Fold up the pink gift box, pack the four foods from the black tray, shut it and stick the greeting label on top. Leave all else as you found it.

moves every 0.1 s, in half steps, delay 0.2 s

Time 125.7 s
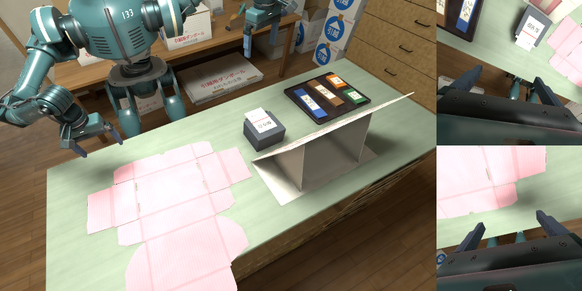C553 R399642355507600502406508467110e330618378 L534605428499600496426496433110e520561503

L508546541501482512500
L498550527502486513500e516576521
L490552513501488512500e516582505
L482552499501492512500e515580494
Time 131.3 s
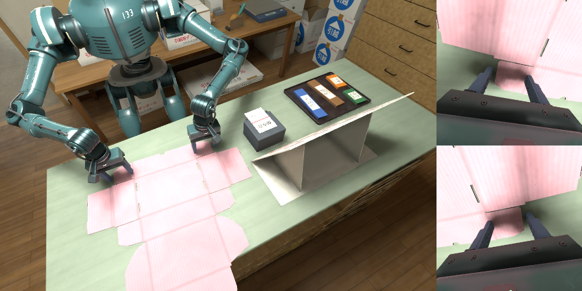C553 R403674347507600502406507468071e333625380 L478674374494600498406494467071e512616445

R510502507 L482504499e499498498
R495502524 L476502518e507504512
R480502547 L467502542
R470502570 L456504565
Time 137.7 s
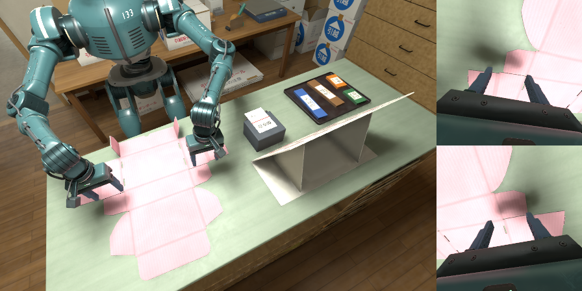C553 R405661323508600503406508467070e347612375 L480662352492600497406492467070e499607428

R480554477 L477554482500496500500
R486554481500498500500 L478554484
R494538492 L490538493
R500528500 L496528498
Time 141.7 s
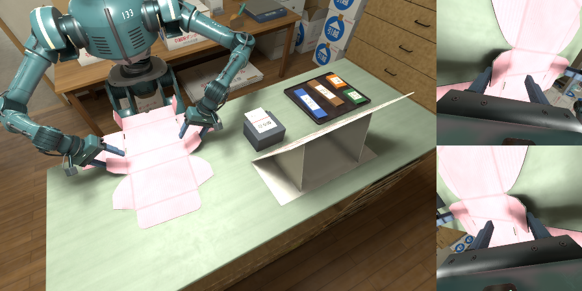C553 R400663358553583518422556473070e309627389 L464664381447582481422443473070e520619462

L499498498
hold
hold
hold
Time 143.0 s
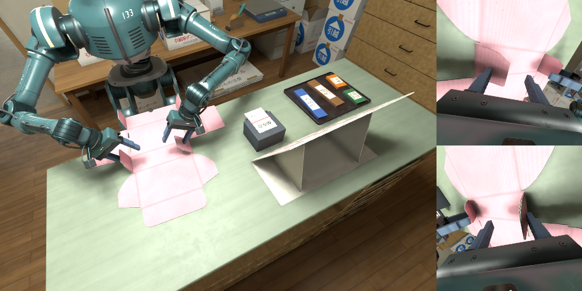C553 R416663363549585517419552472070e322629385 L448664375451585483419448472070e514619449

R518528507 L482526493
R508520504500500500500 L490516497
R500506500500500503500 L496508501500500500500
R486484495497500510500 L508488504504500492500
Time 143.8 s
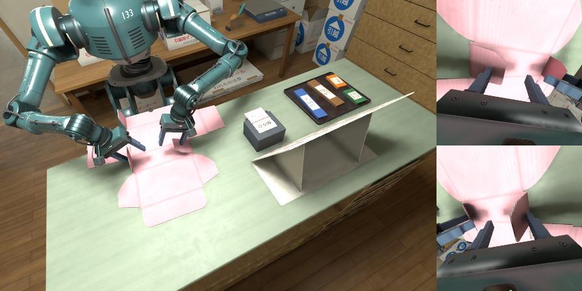C553 R414662362536592513413538469070e326625382 L449663376464593488413462469070e512616445

R483514470529494538486 L495440556502500489488e522464516
R496520471536492538500 L487454567490498480500e523464520
R497518472535492536489 L494480572482496466476
R496514478527494530500 L497494562481496464500
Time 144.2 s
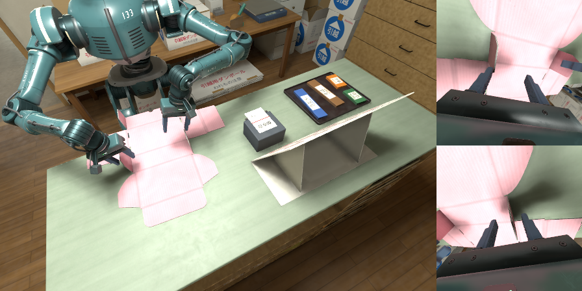C553 R409664356508595529406518470050e339619377 L452653387478597486408475469059e517608448

R498510484520496523500e575468497 L496500548486496471500
R498508484516496518500e570470503 L497502540488498477500
R500506483515496516500e580476513 L498502537489498478500
R500508487514498515500 L498500534489498478500
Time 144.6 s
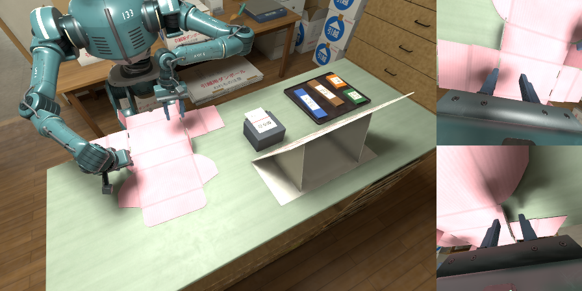C553 R408666351488587547405505468040e358613376 L451652400503596472405494468044e517606449

R500504493507498510500 L498500524492498486500
hold
hold
R499502498
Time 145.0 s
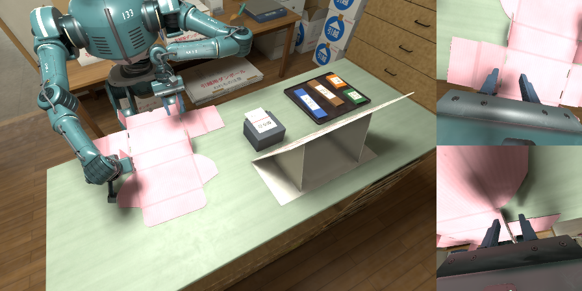C553 R408667350482584551406501467040e370610379 L451652404511594467406500467044e516606446

hold
hold
R508504504500500500491
R516506508501500502482
R520506510
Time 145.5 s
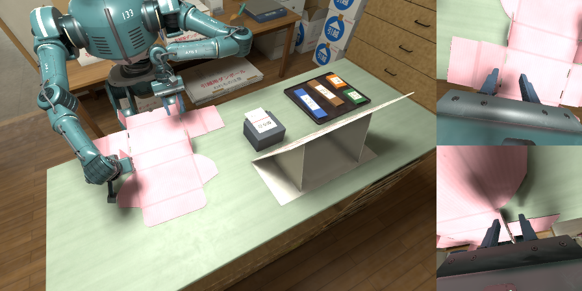C553 R408667350482584551406501467038e371611380 L451652404511594467406500467044e516606446

R517504510
hold
hold
hold
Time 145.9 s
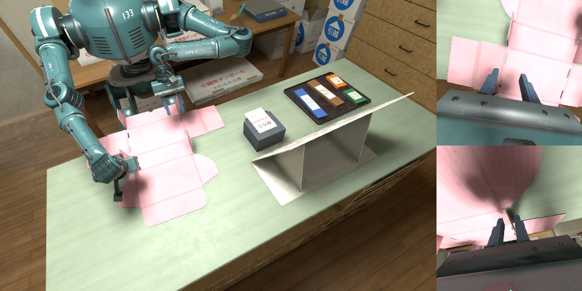C553 R411668352482584552406500467022e375611381 L451652404511594467406500467044e516606446

R501500502500500500478
hold
hold
hold
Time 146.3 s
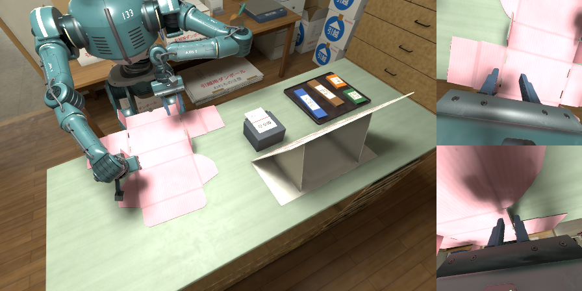C553 R412668352482584552406500467013e375611381 L451652404511594467406500467044e516606446

hold
hold
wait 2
R502496486489500496500
R505490474480500493500
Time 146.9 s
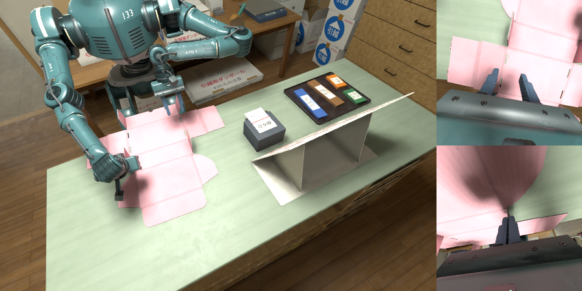C553 R412668352482584552406500467002e375611381 L451652404511594467406500467044e516606446

R505486464472500489500
R507484460466500488500
R508484454462502486500
R508484454459502486500e440486483
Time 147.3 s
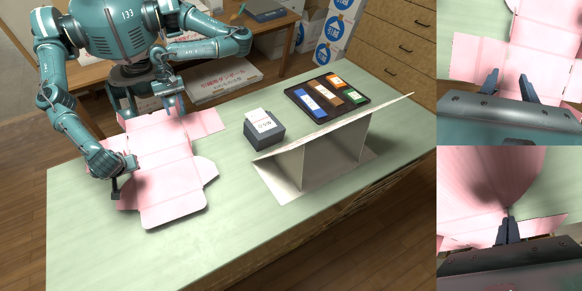C553 R413665345487593535406500466002e365610377 L451652404511594467406500467044e516606446

R508484454455502484500
R508484454455500484500
R505488456459500486500
R504492462463502488500
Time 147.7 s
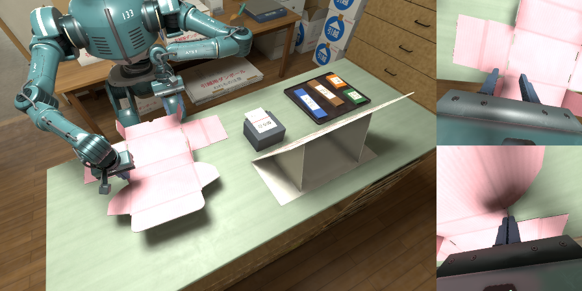C553 R414661336498600506406500467002e353607374 L451652404511594467406500467044e516606446

R504494469466502488500
R504496475473500490500
R502500483484500495500
hold
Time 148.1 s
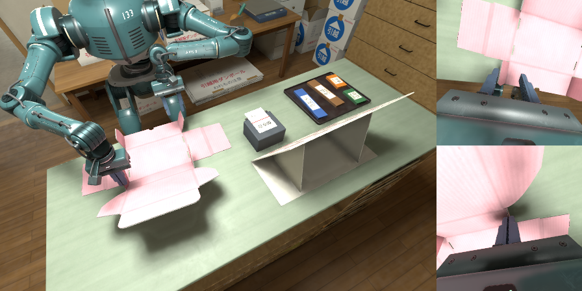C553 R415658330506598484406500467002e346607374 L451652404511594467406500467044e516606446

R500504497496500498500
hold
hold
L499528498488498491495
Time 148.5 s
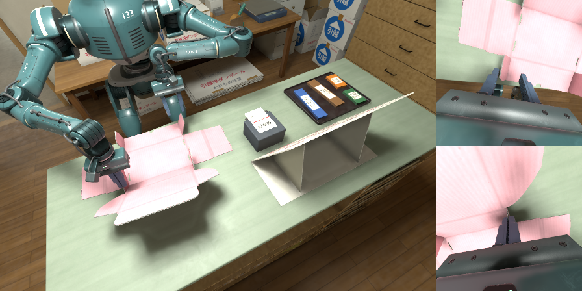C553 R415658329507598482406500467002e345607374 L451652404511594467406500467044e516606446

L499554498477496482486
L499560496472496483500
L497560490473500490488
L496574481481504502500
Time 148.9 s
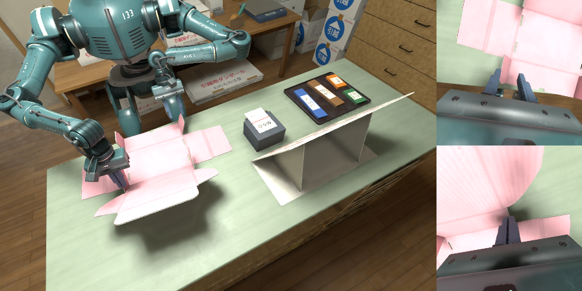C553 R415657329507598480405500467002e345607374 L452657404523586454407505464033e514611444

R506506501504498499500 L501504494500500500500
L514456502505496496508
R498502497 L502476506
hold
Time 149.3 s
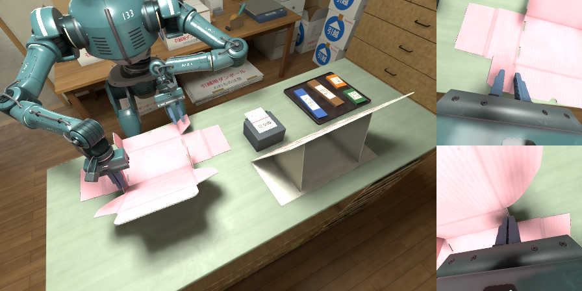C553 R415658328506598481405500467002e345607373 L453658403527582449407507463021e513613444

hold
hold
hold
L502486499501500502540
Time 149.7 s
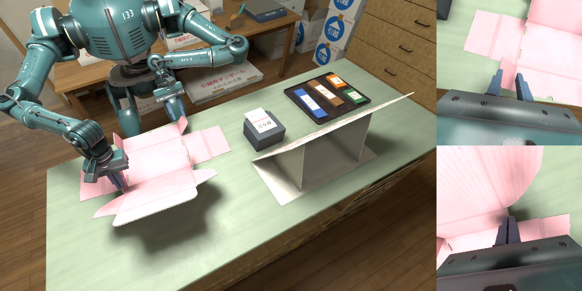C553 R415658328506598481405499467002e345607374 L453658403526582450407507463028e513613444

L502472496504500509540
L505478494514502525540e530470537
L508490491523506540500
L510502493525508551500
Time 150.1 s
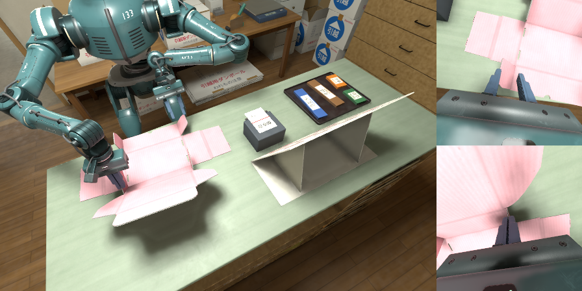C553 R415658328506598481405499467002e345607374 L453655403521585452407503464043e516609448

L510512497522508553500
L512522499519508553500
L508530501518510554500
L496530498513512555500
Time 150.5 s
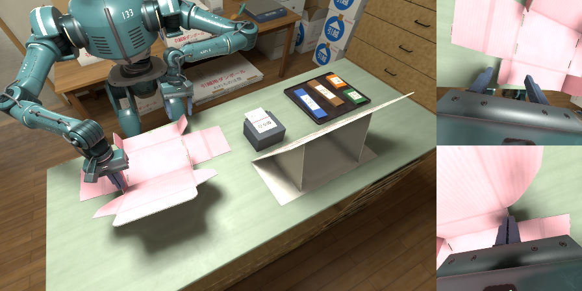C553 R415658328506598481405499467002e345607374 L455656402486594469409475467069e525608466

L484526492507512552500
L473514488502508533500
L465500486500502513500
L458494484
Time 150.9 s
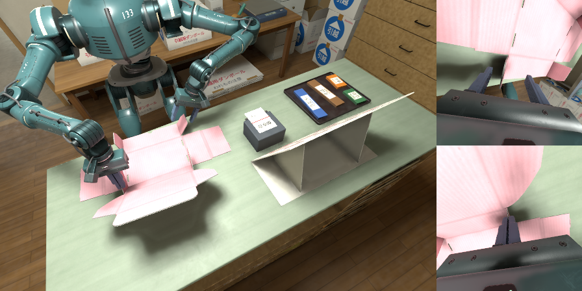C553 R415658328506598481405499467002e345607374 L454662401449584480422445471070e525611473

L456496485500500497500
L456504485502500493500
L455512484503500490500e481504444
L461524484503500490500e479508448
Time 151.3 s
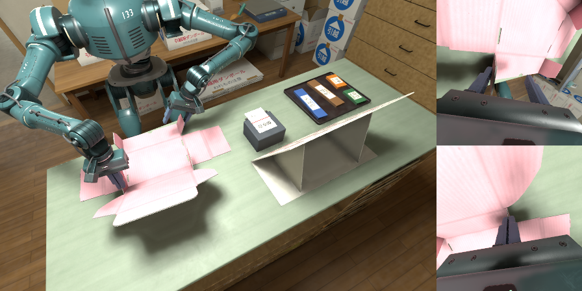C553 R415658328506598481405499467002e345607374 L445661398447583480422444471070e522614464

L469530488504500492500
L478532491
L484528495
L490516497
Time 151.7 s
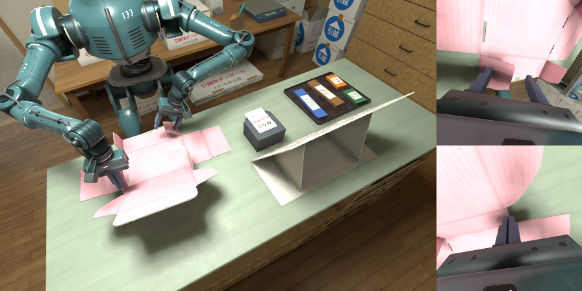C553 R415658328506598481406499467002e345607374 L437666395453587483419450470070e518617455

L497504500500502500500
L508484504504502492500
L523466508507500482500
L544462515509500476500
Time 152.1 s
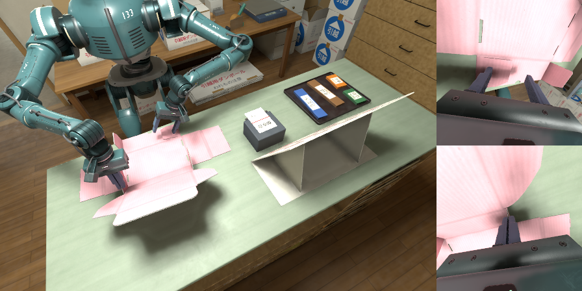C553 R415658328506598480405499467002e345607374 L436668394454587483418452470070e517616453

L553474521507500470491
L542498519490496463500
L524514512470492457484
L516518508460492457500
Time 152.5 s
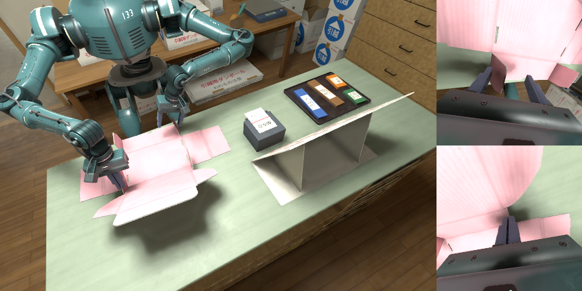C553 R415658328506598480405499467002e345607374 L446662398478596484409474468061e519610452

L515518506458492457490
L515516506459492456500
L513512508462492459500
L508504504475496476500e480516480
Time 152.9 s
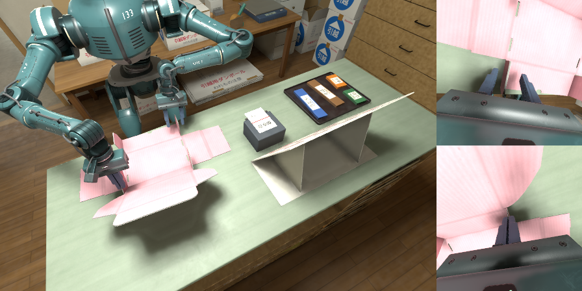C553 R415658328506598480405499467002e345607374 L449666400506590457406491467042e515614448

Le494498492
L502500499499500498500
hold
L499502498500500500489
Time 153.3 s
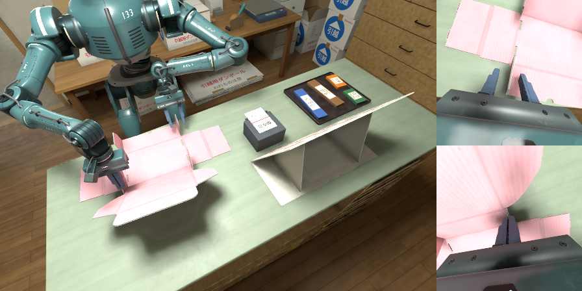C553 R415658328506598480405499467002e345607374 L450666401520581445406500465042e513615446

L500504497
L502508496500500500480
L502510496
L501508494
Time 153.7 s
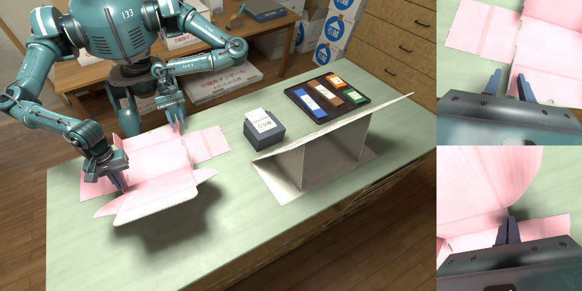C553 R415658328506598480405499467002e345607374 L450667400520581445406500465027e513616446

hold
L500502500
L500502500500500500480
hold
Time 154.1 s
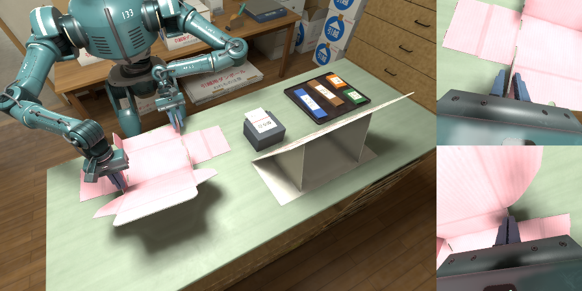C553 R415658328506598480405499467002e345607374 L450668399520581445406500465020e513616446

L500500500
hold
R498502497497502500500
hold
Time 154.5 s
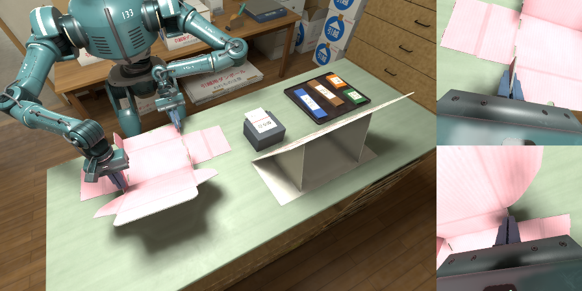C553 R415658328506598481406500467002e345607374 L450668399520581444406499466002e513616446

hold
L503496498516498505500
L505492494534498512500
L506492488548498517500
L506492485556496521500
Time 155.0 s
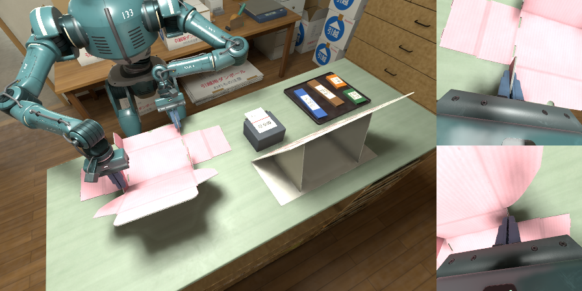C553 R415658328506598481405500468002e345607374 L451667399516588455406500466002e514614446

L507492482562496523500
L508492481564496525500
L507496480562496523500
L506498481558498521500
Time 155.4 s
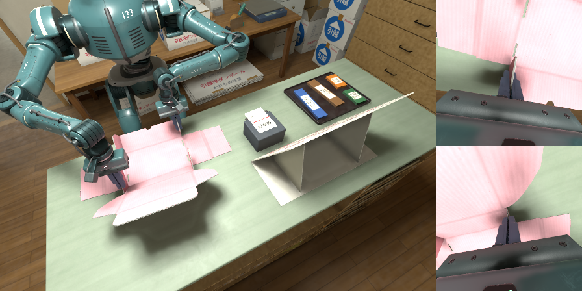C553 R415658328506598480405499468002e345607374 L453665394498600504406499466002e512610442

L504500485549498519500e464500459
L502500489535498514500
L500500500506498501500
L497500510473498488500
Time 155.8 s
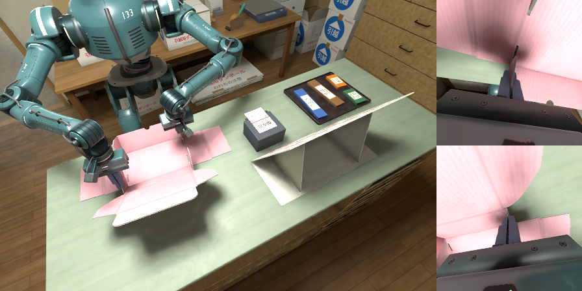C553 R415658328506598481405499468002e345607374 L453665391487593534406499466002e505610434

L498502517453500480500
L494504519448500477500
L494506519452498479500
L496506515461498484514
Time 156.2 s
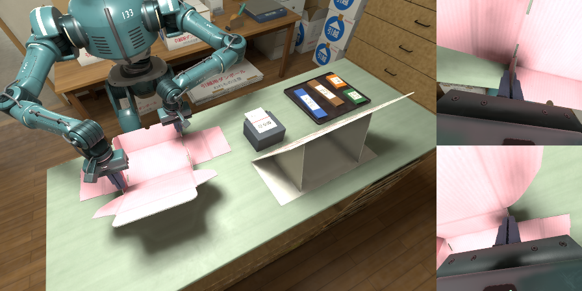C553 R415658328506598481405500468002e345607374 L452665394499600503406500466002e512608441

L499504508478498491500
hold
hold
L500500500499500498500
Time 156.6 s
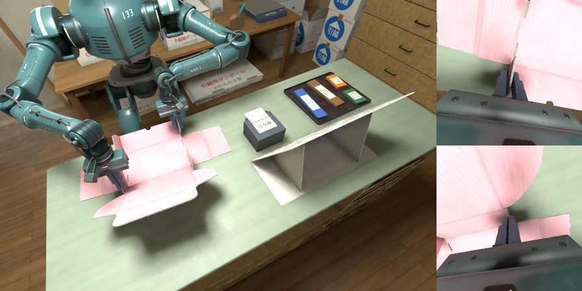C553 R415658328506598480405499468002e345607374 L452666396506598483406499465016e514609444

L500500503481500492500
L499502506464500485500
L499502506456500481500
L498502507453500480500
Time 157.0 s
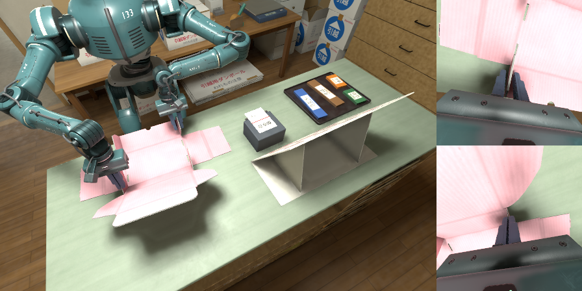C553 R415658328506598480405499468002e345607374 L452666397513593465406500465016e514610445

L496500508453500480500e492522496
L498498507457500482500
L497496502473500490500
hold
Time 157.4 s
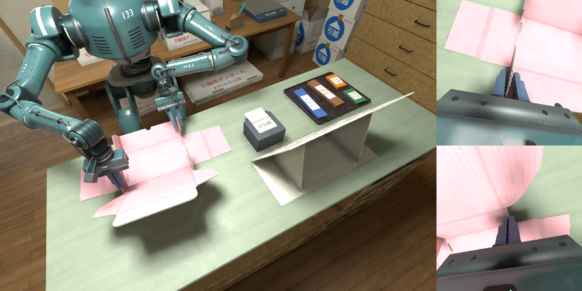C553 R415658328506598480405499468002e345607374 L451666399524574438406500465016e512615445

hold
hold
hold
L502500499504500502493
L502498496508500501484
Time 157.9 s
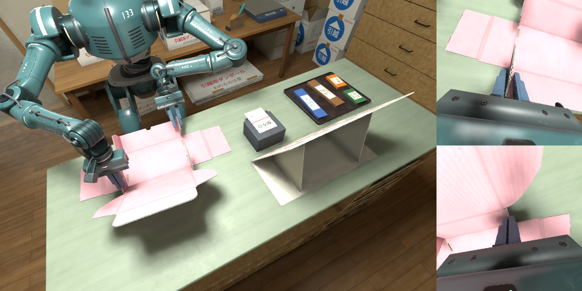C553 R415658328506598480405499468002e345607374 L451666399523574437406499465015e512616445

L502498496507500502500
hold
hold
hold
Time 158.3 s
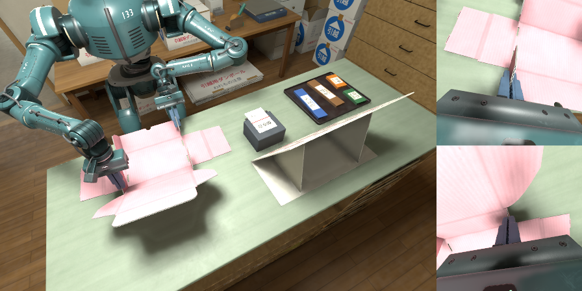C553 R415658328506598480405499468002e345607374 L451665398521576439406499466002e513615445

L503500500500498497500
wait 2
R498500504490500497500 L502500496512498503500
R496498508482500493500 L504498492523498508500
R496498511476500491500 L506494488531496512500
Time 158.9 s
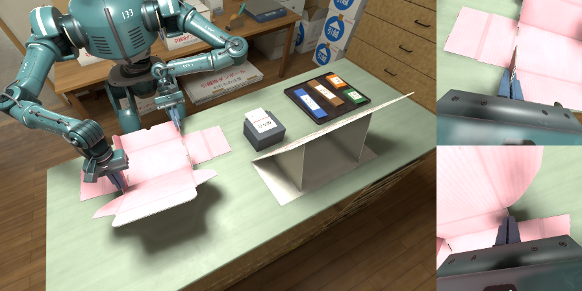C553 R415658328506598480405499468002e343607374 L451665398521577440406499466002e513614445

R494498512473500490500 L508494487537496512500
R491498514470500490500 L506496485542498513500e500472487
R490500517468500487500 L507498482546498515500
R490500517465500486500 L507498482548498517500
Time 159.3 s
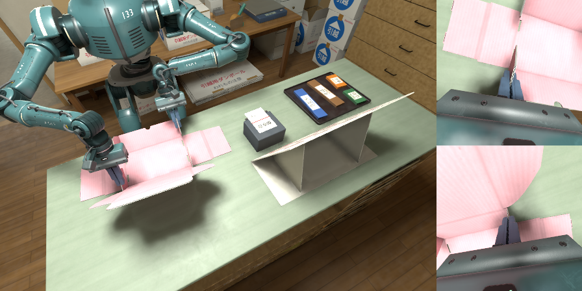C553 R414656332514590459405500468002e334609375 L452664395512593465406499466002e515609445

R490502517466500488500 L507500482550498517500
R490504517466500488500 L507504482550498517500
R490506517468502487500 L505504484548498517500
R491506514470502490500 L505506486542500516500
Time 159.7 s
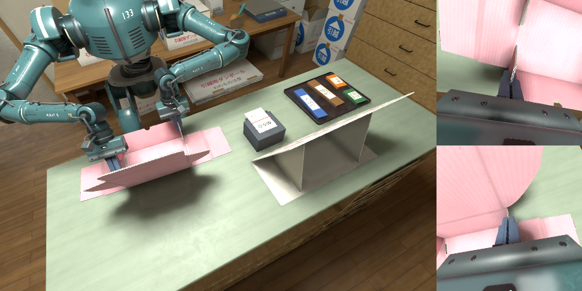C553 R412656336521577440405500467002e325612377 L454664391500600498406499466002e511607440

R492508513473502490500 L503508488538500514500
R493506510478500491500 L503508490534500512500
R493506508482500493500 L503508490527500510500
R495506506485502494500 L502506496515500506500
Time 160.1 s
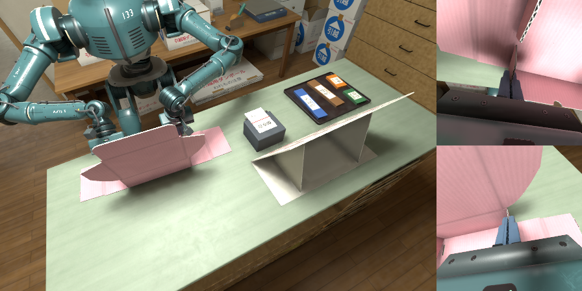C553 R411656340527559424406501467002e321617380 L455665388488594532406500465002e504609433

R495506504486502495500
R495506504488502497500
R495506504489502496500
R496506501492500496500
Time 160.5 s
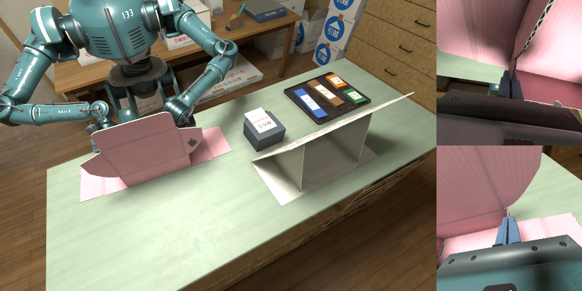C553 R410657342529550419406501467002e320620381 L455665387486592538406500465002e502610431

R497506500
hold
hold
L500500500500500500500
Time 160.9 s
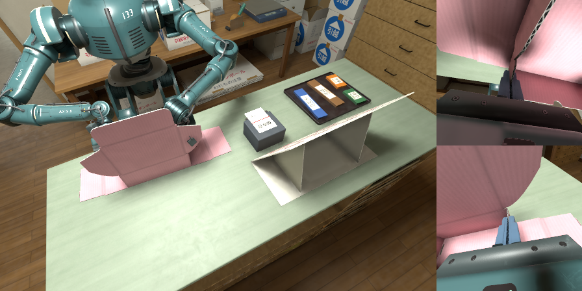C553 R410657342530549418406501467002e319620381 L455665387486592537406500465002e502610431

hold
hold
hold
L500500500500500500520
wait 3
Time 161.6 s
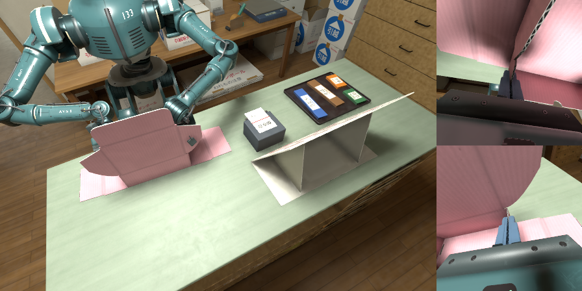C553 R410657342530548418406501467002e319620381 L455665387486592537406500465007e502610431

hold
hold
L500492500494500499500
L500466500478500491500
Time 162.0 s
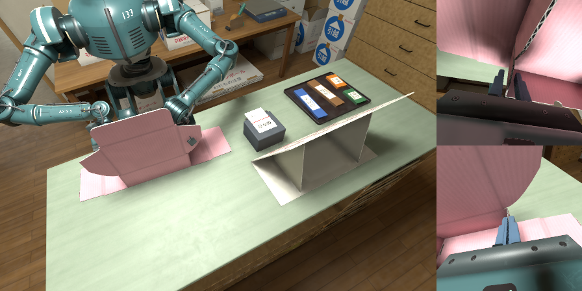C553 R410657342530548418406501467002e319620381 L455665387486592537406500465022e502610431

L503444500464500485500
L503434500458500484500
L516448501465500486478
L550482503482500493500
